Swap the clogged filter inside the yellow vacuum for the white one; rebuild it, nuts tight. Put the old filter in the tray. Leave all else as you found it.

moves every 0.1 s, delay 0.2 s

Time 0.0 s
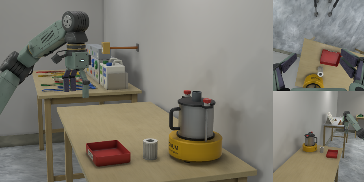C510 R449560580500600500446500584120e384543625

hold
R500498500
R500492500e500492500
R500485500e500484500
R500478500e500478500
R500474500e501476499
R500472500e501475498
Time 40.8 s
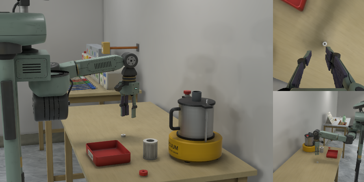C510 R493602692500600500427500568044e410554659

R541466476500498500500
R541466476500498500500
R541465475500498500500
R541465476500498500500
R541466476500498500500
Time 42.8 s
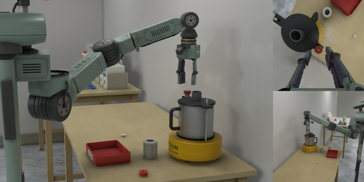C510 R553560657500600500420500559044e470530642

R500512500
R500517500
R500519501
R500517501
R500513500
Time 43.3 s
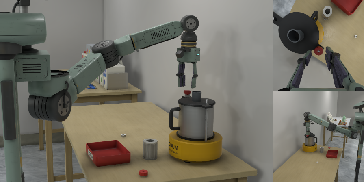C510 R553564656500600500419500559044e469532644

hold
R500502500
hold
R500500500500500500460
R500500500500500500460
R500500500500500500460
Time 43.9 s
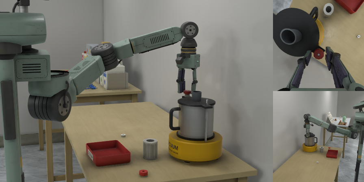C510 R553569657500600500420500559044e467535646

R500500500500500500460
hold
hold
hold
hold
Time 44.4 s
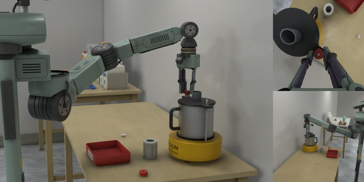C510 R553569657500600500420500559030e467535646

hold
hold
R500500500500475500500
R500500500500450500500
R500500500500438500500
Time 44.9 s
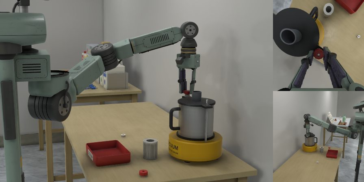C510 R553569657500600500419500559029e467535646

R500500500500437500500
R499500500500437500500
R499500500500437500500
R499500500500437500500
R499500500500437500500
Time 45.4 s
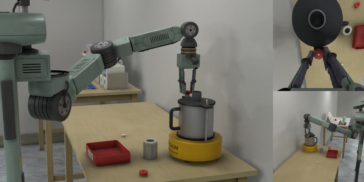C510 R553569657500600500411500453029e467532645

R500500499500438500500
R500500499500438500500
R500500499500437500500
R500500499500437500500
R500500499500437500500
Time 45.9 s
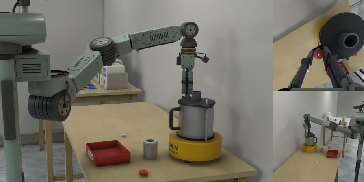C510 R553569657500600500491500400029e466529643

R500500499500438500500e500497499
R500500499500437500500
R500500499500437500500e501502501
R500500499500436500500
R501500499500436500500
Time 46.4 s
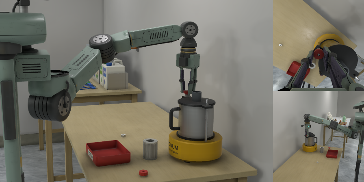C510 R553569657500600500586500448029e465526642

R501500499500438500500e502502501
R501500500500437500500
R501500500500436500500
R501500500500441500500
R501500500500463500500
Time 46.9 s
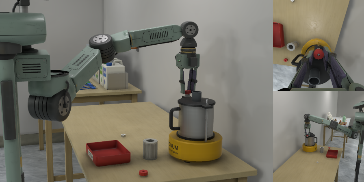C510 R553569657500600500583500555029e465526642

R501500500500484500500
hold
hold
R501500500500506500511
R501500500500515500500
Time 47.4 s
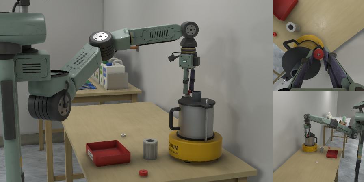C510 R553569657500600500541500591029e465524641

R501500500500534500500
R500500500500550500500
R499500501499559500500
R499500501500562500500
R500500500500560500500
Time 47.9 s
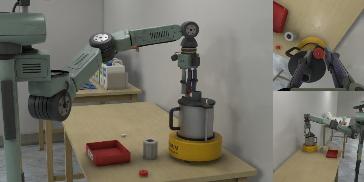C510 R553569656500600500575500566040e466525642

R500500500500560500500
R500500500500560500500
R500500500500561500500
R500500500500561500500
R500500500500561500500
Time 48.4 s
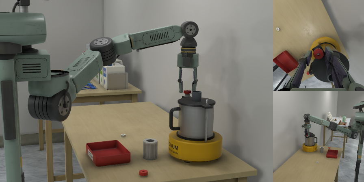C510 R553569657500600500589500454040e466530644

R500501500500562500500
R500500500500562500500
R500500500500560500500
R500500500500561500500
R500500500500562500500
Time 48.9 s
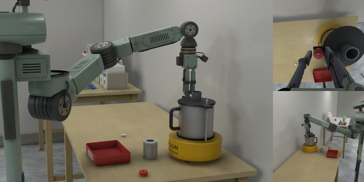C510 R553569657500600500511500401040e467533645

R500500500500561500500
R500500500500560500500
R500500500500562500500
R500500500500561500500
R500500500500562500500
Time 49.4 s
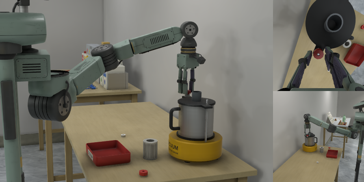C510 R553569657500600500417500444040e468536646

R500500500500561500500
R500501500500558500484
R501501500500540500500
R501500499500514500500
R500499500500480500500
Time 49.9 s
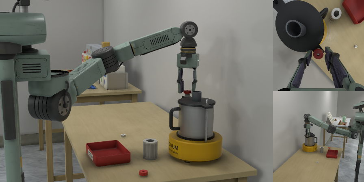C510 R553569657500600500411500545040e468538647

R500499499500453500500
R500499500500440500500
R500499500500437500500
R500499500500436500500
R500499500500437500500
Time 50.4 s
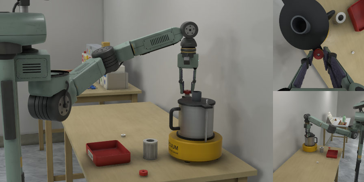C510 R553569657500600500400500509029e468538646

R500499500500438500500
R500499500500436500500
R500499500500437500500
R500499500500437500500
R500499500500436500500
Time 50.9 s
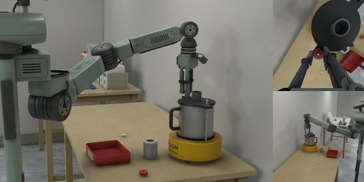C510 R553569657500600500459500409029e467534646

R500499500500436500500
R500499500500437500500
R500499500500437500500
R500499500500438500500
R500499499500438500500e500496498
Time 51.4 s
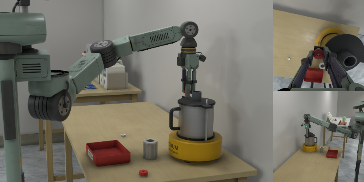C510 R553569657500600500556500417029e467532645

R500499499500436500500
R500499499500436500500
R500499499500437500500
R500499499500436500500
R500499499500437500500
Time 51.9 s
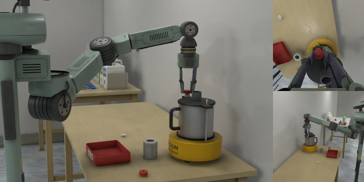C510 R553569657500600500599500513029e466529643

R500499499500441500500
R500499500500461500500
hold
hold
R500499499500500500500
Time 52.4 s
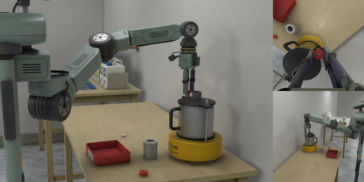C510 R553569657500600500543500590029e465524641

hold
R500499500500501500511
R500499500500506500500
R500499500500514500500
R500501500500532500500
R500501500500550500500
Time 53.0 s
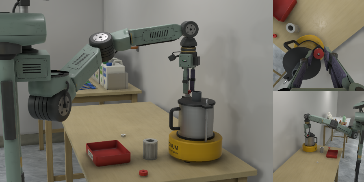C510 R553568657500600500546500589037e465524641

R500500500500559500500
R500500500500560500500
R500500500500561500500
R500500500500561500500
R500500500500561500500
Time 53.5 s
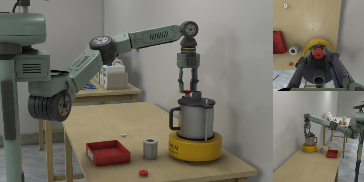C510 R553569657500600500598500518040e466528643

R500500500500560500500
R500500500500562500500
R500501501500561500500
R500500500500561500500
R500500500500561500500
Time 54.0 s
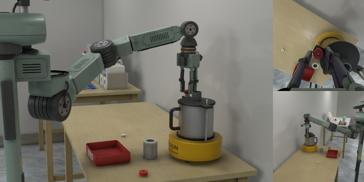C510 R553569657500600500561500421040e467532645

R500500500500561500500
R500500500500561500500
R500500500500562500500
R500500500500561500500
R500500500500561500500
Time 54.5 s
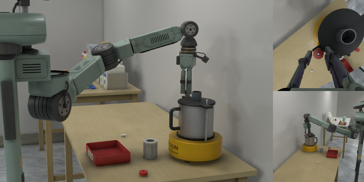C510 R553569657500600500449500414040e468535646

R500500500500561500500
R500500500500562500500
R500500500499562500500
R500500500499561500500
R500501500500558500484
